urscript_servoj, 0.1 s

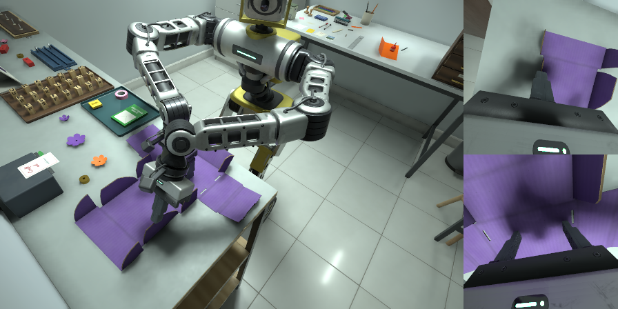R joints 98 4 -106 74 -78 78 -111, 472 30 14, 1 0 -100, -2 -100 0, 83. L joints 97 22 -99 65 -99 68 -134, 648 137 72, 44 0 -90, -1 -100 0, 0. Torso joints 325. Base. Camera 820 420 618, -59 -36 -72, -59 80 9
servoj([1.7158, 0.0665, -1.8419, 1.2853, -1.3602, 1.3653, -1.9443]) # right
rq_move(62) # right
servoj([1.6970, 0.3827, -1.7350, 1.1291, -1.7329, 1.1871, -2.3471]) # left
rq_move(255) # left
set_torso([0.325])
set_base([0.000, 0.000, 0.0000])

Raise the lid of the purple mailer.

servoj([1.6965, 0.0493, -1.8609, 1.2681, -1.3677, 1.3670, -1.9555]) # right
rq_move(60) # right
servoj([1.6683, 0.3552, -1.7342, 1.0664, -1.7304, 1.1590, -2.3941]) # left
rq_move(206) # left
set_torso([0.324])
set_base([0.000, 0.000, 0.0003])
